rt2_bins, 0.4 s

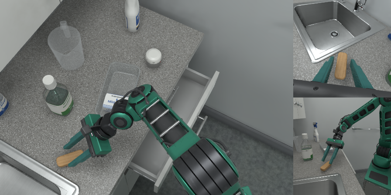R 588 398 969, -5 72 -69, 100 8 1, 52. Camera 219 240 2054, 42 -12 -90, -27 -96 0

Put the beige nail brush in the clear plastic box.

0 127 136 104 128 128 128 151
